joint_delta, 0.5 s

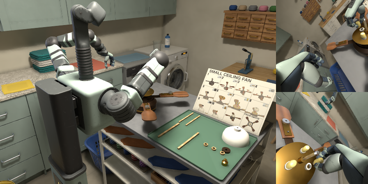R joints 119 -1 56 64 24 -38 -69, 561 106 192, 0 -1 -100, 27 96 -1, 11, tips 13 27 105, 20 50 106, 6 51 105, -8 37 47. L joints 170 62 44 123 79 -9 -28, 426 332 282, 0 0 -100, -99 -17 0, 48, tips 13 -9 104, 17 -70 106, 4 -70 105, -10 -71 103. Torso joints 726. Base. Camera -389 -785 712, 63 65 -42, 71 -70 -1

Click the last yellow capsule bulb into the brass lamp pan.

R465519494519480518496489t502512497i499492497m500496498r500500500 L501501500500500500499501t500500500i501500499m500499501r500500500
